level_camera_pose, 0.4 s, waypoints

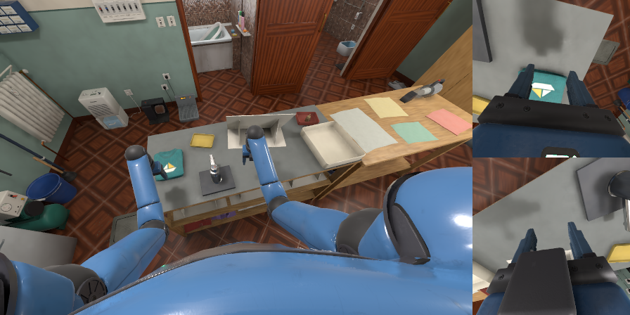R 78 724 460, 0 100 0, -100 0 -1, 60. L -403 741 366, 0 100 0, -96 0 -27, 60. Base. Camera 899, 0 83 56, 100 0 0
R520681365500600500400500499060 L399685342500600500404500473060 B500500500

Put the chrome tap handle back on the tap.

R521681364500600500400500499060
